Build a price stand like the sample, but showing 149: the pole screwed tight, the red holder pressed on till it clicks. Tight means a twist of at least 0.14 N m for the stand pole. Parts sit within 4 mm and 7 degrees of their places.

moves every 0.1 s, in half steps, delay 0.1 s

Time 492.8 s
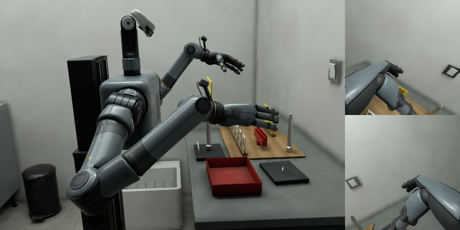C515 R559569490558547567580483442096t517487622i529606624m506607625r482607621e444592430 L569548636553555435422500437096t517513622i529394624m506393625r482393621e469591669

hold
R501492504508498500500t500506502i499494501m500494500r501494500
R504480513521494499500t500511502i499489501m500488500r501488500
R505462523538488500500t500511501i499489501m500488500r501488500
R507446534554484499500t500512500i499488500m500488500r501489500
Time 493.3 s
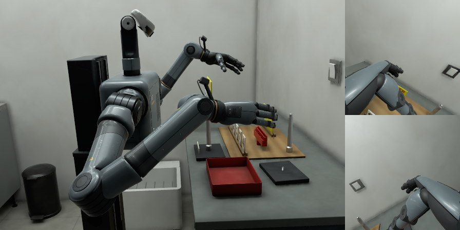C515 R559565492556539573582490443087t517495624i528597625m506599625r483598621e446593430 L569548636553555435422500437096t517513622i529394624m506393625r482393621e469591669

R508434536567480498500t500510500i499488500m500488500r501488500
R509428533574478500500t500511500i499489500m500488500r501488500
R510424526575476504500t500513500i499489500m500488500r501488500
R511422517575476504500t500512500i500495500m500490500r501494500
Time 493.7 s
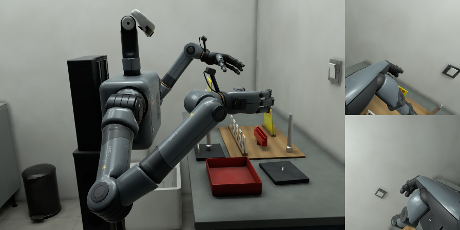C515 R561549500543496590589517459060t517508624i527584625m506584625r484584621e455601434 L569548636553555435422500437096t517513622i529394624m506393625r482393621e469591669

R511424509573476506500t500503500i500495500m500495500r500495500e561542536
R514426503573476509500t500502500i500496500m500497500r500496500e563538539
R519430497572474513500t500499500i500499500
R522434491572474516500t500510498i500495499m500496499
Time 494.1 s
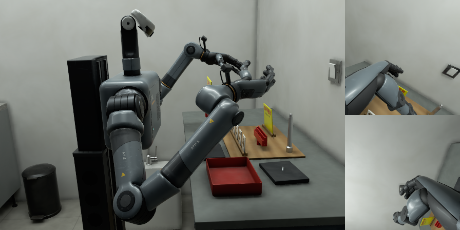C515 R563530502528449581592538492046t517515624i526577625m506577625r485577621e469609441 L569548636553555435422500437096t517513622i529394624m506393625r482393621e469591669

R527438486573472517500t500502500i500499500m500499500
R530444483570472517500t500506499i500495499m500498499
R538452482568470521500t500498500i500501500m500501500
R546458482567470525500t500498500
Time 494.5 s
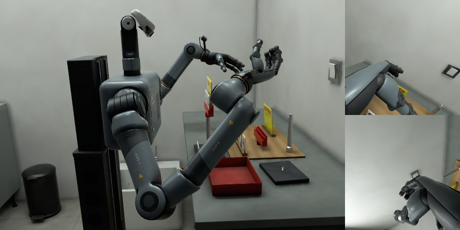C515 R569515498524416549583544535038t517520623i526574624m506575624r485576621e482612449 L569548636553555435422500437096t517513622i529394624m506393625r482393621e469591669

R552466485565470527500
R557474488565470530500
R564484493564468531500
R569490499564468534500e545478510
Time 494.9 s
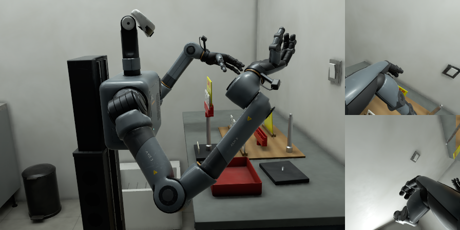C515 R582508494537408511561533572042t517518623i526576624m506576624r485576621e494610454 L569548636553555435422500437096t517513622i529394624m506393625r482393621e469591669

R573498509561468536500e540464493
R577506519558466539500e535448470
R578512532555466542500e528412436
R576518541552468542500e521374413
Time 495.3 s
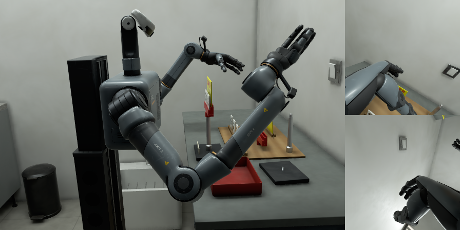C515 R600509496563424484533507594042t517517623i526576624m506576624r485576621e503603453 L569548636553555435422500437096t517513622i529394624m506393625r482393621e469591669

R577526548550468546500e524364432
R581538556550470552500e535390473
R578548570549470556500e545414505
R573556585546472558500e549426520
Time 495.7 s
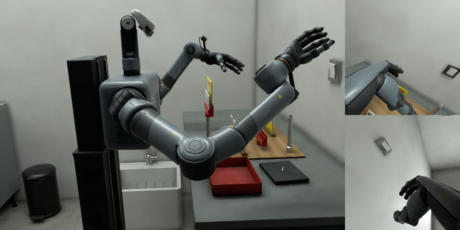C515 R618517508589460479513478597042t517517623i526576624m506576624r485576621e510578442 L569548636553555435422500437096t517513622i529394624m506393625r482393621e469591669

R564560596543474561500e551426532
R555568604540476564500
R542572608537478567500
R528576610533482568500
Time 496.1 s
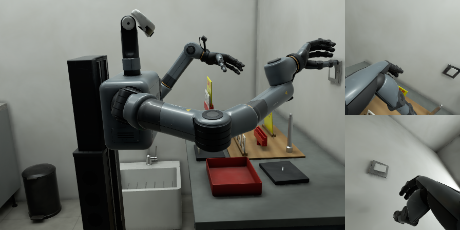C515 R632532529599510491513454588042t517517623i526576624m506576624r485576621e521563449 L569548636553555435422500437096t517513622i529394624m506393625r482393621e469591669

R517578607527488568500
R507576599521492565500
R496574590519496562500
R488572582516502562500
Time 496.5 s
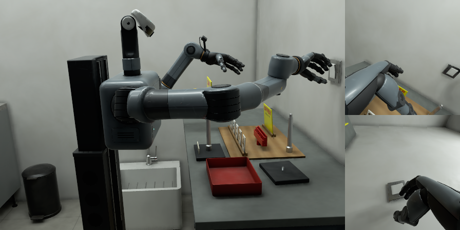C515 R635551551583556504532448579042t517517623i526576624m506576624r485576621e529548461 L569548636553555435422500437096t517513622i529394624m506393625r482393621e469591669

R482568571513506561500
R475566564510510561500e511446568
R467566555507518564500e511462571
R460562545503526565500e511478574
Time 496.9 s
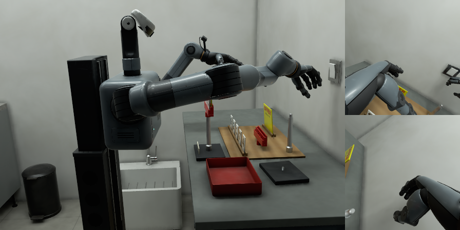C515 R630567566549587505559463572042t517517623i526576624m506576624r485576621e533536475 L569548636553555435422500437096t517513622i529394624m506393625r482393621e469591669

R456552532500532562500
R458538520499534555500
R463526510497530544500
R473516503497524532500
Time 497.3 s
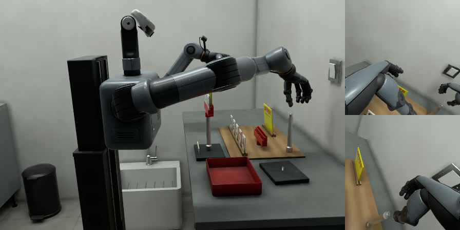C515 R619578572507600499584495554042t517517623i526576624m506576624r485576621e535534490 L569548636553555435422500437096t517513622i529394624m506393625r482393621e469591669

R483508499498516521500
R493502498500508508500
R497500500
hold
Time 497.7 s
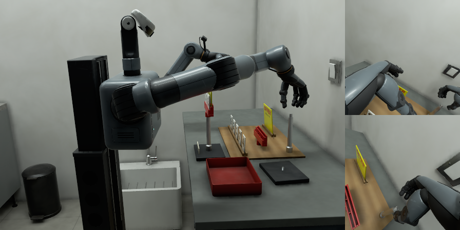C515 R615580572494600497589507545042t517517623i526576624m506576624r485576621e535534495 L569548636553555435422500437096t517513622i529394624m506393625r482393621e469591669

R500500500499500501500
R500500500
hold
hold
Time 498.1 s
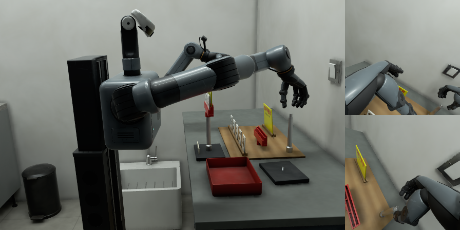C515 R615580572493600497589508545042t517517623i526576624m506576624r485576621e535534496 L569548636553555435422500437096t517513622i529394624m506393625r482393621e469591669

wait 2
R502518496499500499500t500502500i500498500m500498500r500497500
R502538493t500505500i500496500m500496500r500495500
R500546492r500495500e503512489
R500546494t500504500i500496500m500496500r500496500e502512490
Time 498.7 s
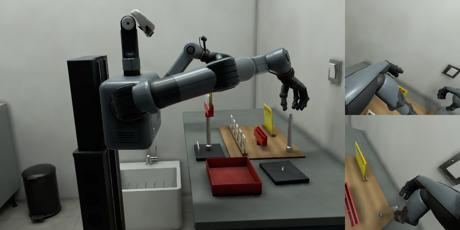C515 R615583571494600496589507545039t517519623i526574624m506574624r485574621e535535495 L569548636553555435422500437096t517513622i529394624m506393625r482393621e469591669

R500542497500500497500t500499500i500501500m500501500e503514492
R499534499t500505499i500498500m500499500r500496500
R499522499500500500500t500501500m500499500r500497500
R500512500t500504500i500496500m500496500r500494500
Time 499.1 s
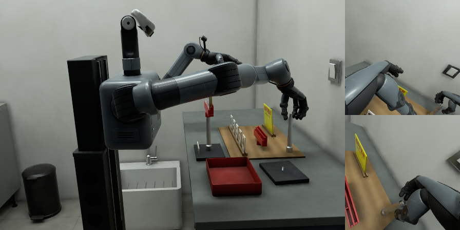C515 R616593570495600496589506545034t517522623i526572624m506572624r485570621e536538493 L569548636553555435422500437096t517513622i529394624m506393625r482393621e469591669

R500506500i500496501m500496501r500494500
Rt500503500i500496500m500496500r500494500
R500500500t500503500i500495500m500495500r501494500
Rt500503501i499494500m500495500r501494500
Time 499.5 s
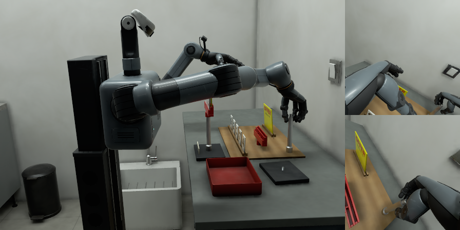C515 R616594570495600496589507545025t517526623i525567625m506568625r486563621e536539493 L569548636553555435422500437096t517513622i529394624m506393625r482393621e469591669

Rt500503500m500495500r501494500
Rt500504500i500495500m500495500r501494500
Rt500505500i499494500m500495500r501494500
Ri499494500m500495500
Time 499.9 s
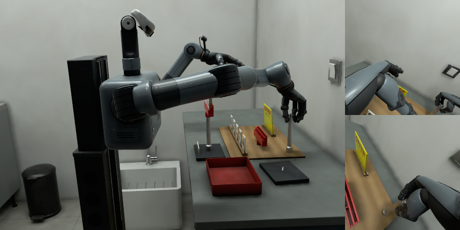C515 R616595570495600496589507545016t517529623i525561625m506562625r487556621e536539493 L569548636553555435422500437096t517513622i529394624m506393625r482393621e469591669

Rt500499500i500498500m500495500
Rt500506498i500496498m500499499r500501499
Rt502517494i499491496m500497498
Rt503525491i499488495m500496497r500501500
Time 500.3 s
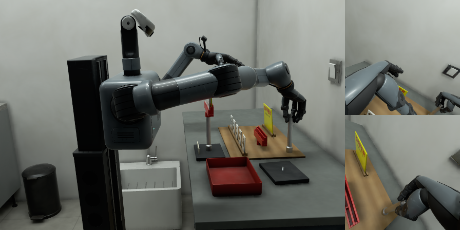C515 R616594570495600496589507545012t517529624i524558625m506558625r487552621e536539493 L569548636553555435422500437096t517513622i529394624m506393625r482393621e469591669

Rt502519494i499490496
Ri499489496
Rm500494497
Rt503519494i499488496
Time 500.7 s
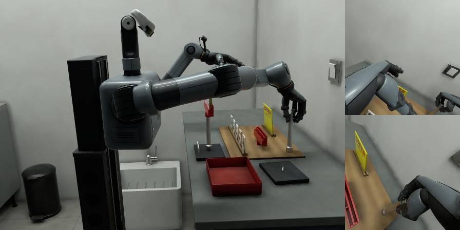C515 R616595570495600496589507545009t516533623i524558625m506559624r487553621e536539493 L569548636553555435422500437096t517513622i529394624m506393625r482393621e469591669

R500496500
R500492500t503520493m500493497
R499488499i499487495
R499482499
R499474499t503520493i499490496m500490496
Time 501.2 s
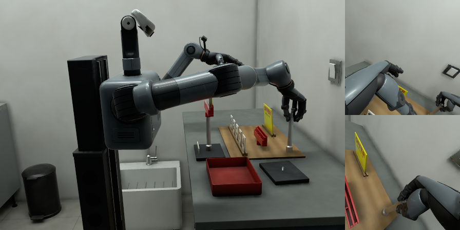C515 R616593570495600496589506545008t517534623i524556624m506561625r487553621e536538493 L569548636553555435422500437096t517513622i529394624m506393625r482393621e469591669

R499468501t503521492m500487495r500499500
R499460501t502520492m500485494
R500462500t501518493i499493497
R499468499r500499500
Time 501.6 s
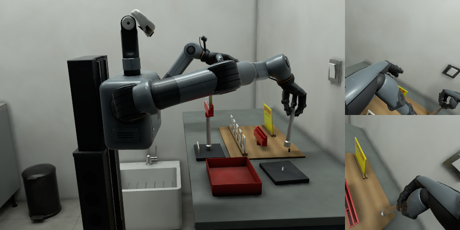C515 R616587570495600496589506545001t519538622i524550622m506562626r487552621e535536493 L569548636553555435422500437096t517513622i529394624m506393625r482393621e469591669

R497478500
hold
hold
hold
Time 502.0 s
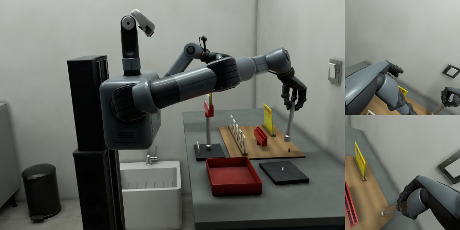C515 R615582570495600496589507545001t519538622i524549622m506562626r487551621e535534493 L569548636553555435422500437096t517513622i529394624m506393625r482393621e469591669

R497482494500498500500
R492466483500494500500t500518493i499492497m500484493r500499500e492476483
R475472449500486497500
R458490416500478497500
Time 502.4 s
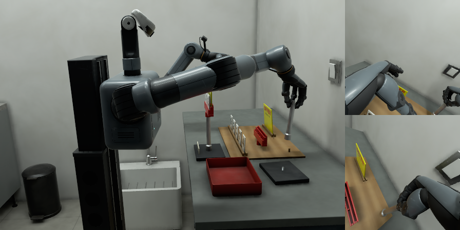C515 R615579569495600496588507546001t518538622i524549622m506562626r487551621e534532492 L569548636553555435422500437096t517513622i529394624m506393625r482393621e469591669

R449502395500474497500
R447504386500472497500
R444506389500470497500e447506383
R444506392499470499500e439506396
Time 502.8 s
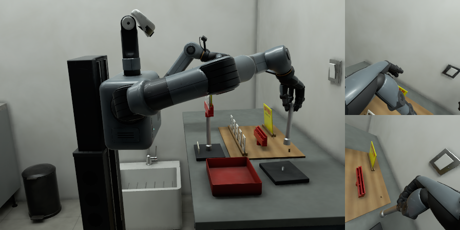C515 R605578548499600496578504562001t518537622i524548622m506561626r487550621e528531466 L569548636553555435422500437096t517513622i529394624m506393625r482393621e469591669

R449508403499474499500e441508415
R458516416499478499500e446510433
R474530445500484500500t500519493m500483492
R487538474499492501500
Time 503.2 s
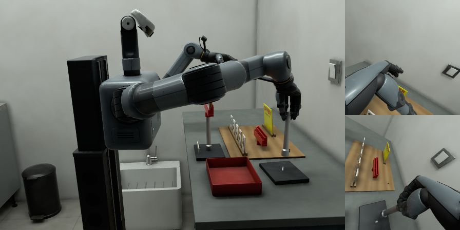C515 R595580526502600495565502576001t518537622i524548622m506561626r487550621e515533446 L569548636553555435422500437096t517513622i529394624m506393625r482393621e469591669

R495528491
R500512500
R500504500
hold
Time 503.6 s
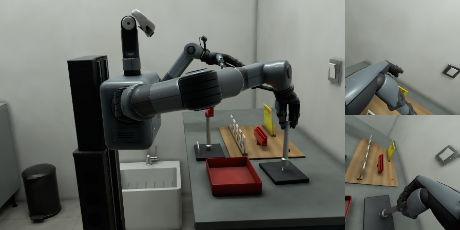C515 R593586523502600495562503578001t518537623i524548622m506561626r487550621e514535443 L569548636553555435422500437096t517513622i529394624m506393625r482393621e469591669

hold
hold
hold
R496502501
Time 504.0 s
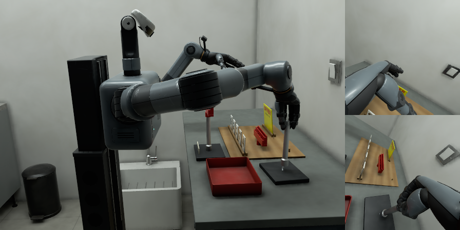C515 R593586523502600495562503578001t518537623i524548622m506561626r487550621e514536443 L569548636553555435422500437096t517513622i529394624m506393625r482393621e469591669

R493504504
R494506503
R496504501
R496502501
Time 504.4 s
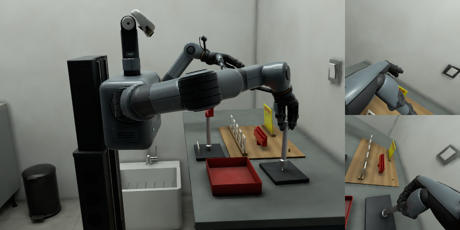C515 R592588523502600495562503578001t518537623i524548622m506561626r487550621e514536443 L569548636553555435422500437096t517513622i529394624m506393625r482393621e469591669

hold
hold
Ri499493497m500482491r500499500
hold
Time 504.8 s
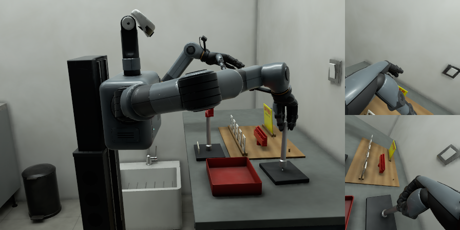C515 R591588523502600495562503578001t518537623i524548622m506561626r487550621e513536443 L569548636553555435422500437096t517513622i529394624m506393625r482393621e469591669

hold
R500500500
R503502500
hold
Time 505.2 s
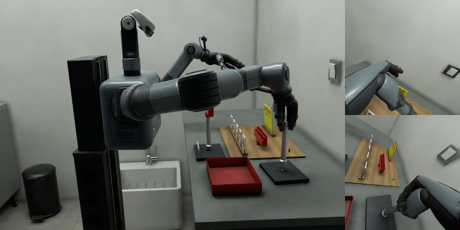C515 R592588523502600495562503578001t518537623i524547622m506561626r487549621e513536443 L569548636553555435422500437096t517513622i529394624m506393625r482393621e469591669

R501504501
R500506500
R500508500
R499510501
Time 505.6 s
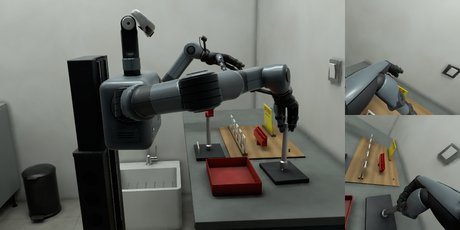C515 R592589523502600495562503578001t518537623i524547622m506561626r487549621e514537443 L569548636553555435422500437096t517513622i529394624m506393625r482393621e469591669

R499510501
R500510500
R501498499
R504498499
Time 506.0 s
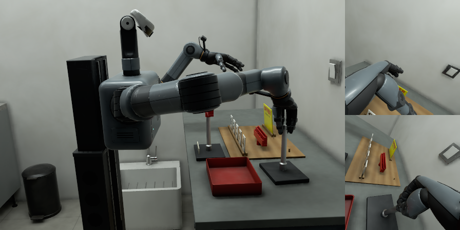C515 R591591524502600495562503578001t518536623i524547622m506560626r487549621e514537443 L568548636553555435422500437096t517513622i529394624m506393625r482393621e469591669

hold
hold
hold
hold
R509500492500528506500t499516494i500495497m500487493
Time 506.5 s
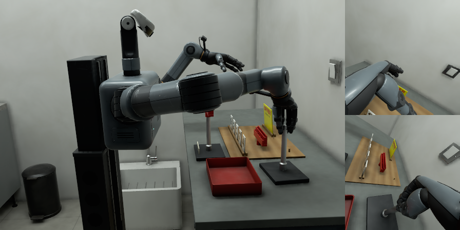C515 R591591524501600495562503578001t518536623i523547622m506559626r487549621e514537443 L568548636553555435422500437096t517513622i529394624m506393625r482393621e469591669

R515500486500558511500t499505498i500498499m500495498
R515500486500580508500t500499500i500501500m500500499r500501500
R512500486500594503500i500501500m500501500
R508502488500602500500t499500500e517482525
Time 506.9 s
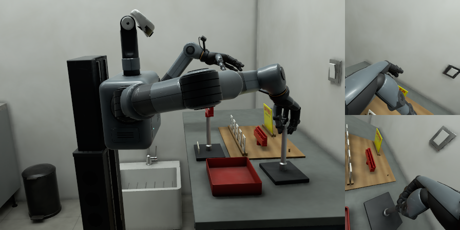C515 R592591524494600496586508551003t519534623i524547622m506561626r487549621e515535444 L568548637553554435422500437096t517513622i529394624m506393625r482393621e469591669

R505502487500608500500m500499500r500501500e528480539 L502498493
R505502487500612500500e536484551 L502500496
R503502489499614499500m500497499e543488564
R500502489497610500500e544492571
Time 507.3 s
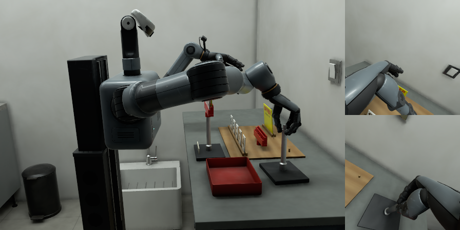C515 R593590524493600502596508475005t518533624i524548622m506563626r487551621e521532452 L569548636553555435422500437096t517513622i529394624m506393625r482393621e469591669

R498502489499610501500m500496499e542498575
R495504491499612501500i500501501e535496579
R492504494499610501500t500500499i500503501m500498499r500502500e525470592 L497498500
R490504495499596501500t500493499i501516502m500504498r499511500e512454590
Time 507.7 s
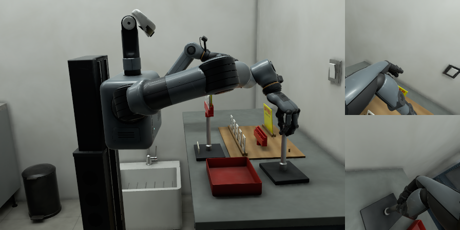C515 R595590523497600507547507412005t518533624i524547622m506563626r487551621e529530469 L569548636553555435422500437096t517513622i529394624m506393625r482393621e469591669

R490502498499572501500t500492499i502522502e503458577
R490502498501524501500t499494501i502525503m500503498r499509499e494470532
R492502497504472502500t499499501i502521502r499508500e488480484
R497498494507434502500i500505501e481484450
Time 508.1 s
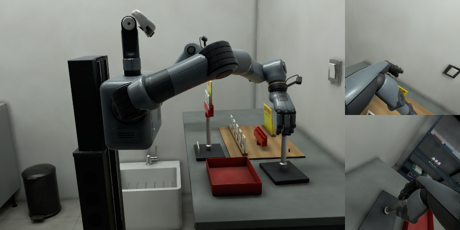C515 R594591522500600507499507400023t518527623i525566624m506566624r486561621e530522483 L569548636553555435422500437096t517513622i529394624m506393625r482393621e469591669

R502502496508410503500i500496500
R503502500508402503500i499492500m500500501r500501500 L500500500
R503502503508398506500
R503500500507398507500
